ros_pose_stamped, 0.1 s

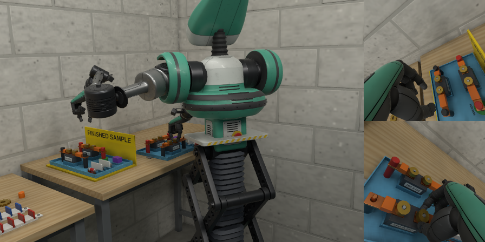R 355 74 70, 6 3 -100, 94 35 7, 8, tips 10 32 123, 17 64 125, 7 45 62, -10 43 56, -22 42 51. L 311 503 225, 0 0 -100, -71 -71 0, 17, tips 15 -24 124, 15 -69 125, 7 -44 74, -10 -40 66, -22 -39 59. Base. Camera -1193 642 502, 91 -36 -20, -37 -93 -3
right_pose: {position: {x: 0.3552, y: 0.0744, z: 0.0695}, orientation: {x: 0.571, y: 0.820, z: 0.029, w: 0.017}}
right_gripper: {position: 0.0078}
right_thumb: {thumb_x: 0.0099, thumb_y: 0.0315, thumb_z: 0.1232}
right_index: {index_x: 0.0171, index_y: 0.0638, index_z: 0.1252}
right_middle: {middle_x: 0.0069, middle_y: 0.0450, middle_z: 0.0624}
right_ring: {ring_x: -0.0100, ring_y: 0.0432, ring_z: 0.0555}
right_little: {little_x: -0.0218, little_y: 0.0420, little_z: 0.0510}
left_pose: {position: {x: 0.3105, y: 0.5026, z: 0.2247}, orientation: {x: 0.924, y: -0.383, z: 0.000, w: 0.002}}
left_gripper: {position: 0.0173}
left_thumb: {thumb_x: 0.0154, thumb_y: -0.0240, thumb_z: 0.1244}
left_index: {index_x: 0.0150, index_y: -0.0690, index_z: 0.1252}
left_middle: {middle_x: 0.0065, middle_y: -0.0436, middle_z: 0.0741}
left_ring: {ring_x: -0.0098, ring_y: -0.0404, ring_z: 0.0662}
left_little: {little_x: -0.0215, little_y: -0.0392, little_z: 0.0592}
base: {forward: 0.0000, left: 0.0000, turn_left: 0.000}

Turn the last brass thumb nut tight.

right_pose: {position: {x: 0.3553, y: 0.0735, z: 0.0702}, orientation: {x: 0.587, y: 0.809, z: 0.029, w: 0.017}}
right_gripper: {position: 0.0000}
right_thumb: {thumb_x: 0.0260, thumb_y: 0.0687, thumb_z: 0.1040}
right_index: {index_x: 0.0231, index_y: 0.0248, index_z: 0.1041}
right_middle: {middle_x: 0.0069, middle_y: 0.0450, middle_z: 0.0623}
right_ring: {ring_x: -0.0101, ring_y: 0.0435, ring_z: 0.0553}
right_little: {little_x: -0.0209, little_y: 0.0415, little_z: 0.0511}
left_pose: {position: {x: 0.3105, y: 0.5022, z: 0.2249}, orientation: {x: 0.924, y: -0.383, z: 0.000, w: 0.002}}
left_gripper: {position: 0.0174}
left_thumb: {thumb_x: 0.0154, thumb_y: -0.0241, thumb_z: 0.1244}
left_index: {index_x: 0.0146, index_y: -0.0692, index_z: 0.1258}
left_middle: {middle_x: 0.0057, middle_y: -0.0436, middle_z: 0.0740}
left_ring: {ring_x: -0.0098, ring_y: -0.0404, ring_z: 0.0664}
left_little: {little_x: -0.0213, little_y: -0.0392, little_z: 0.0592}
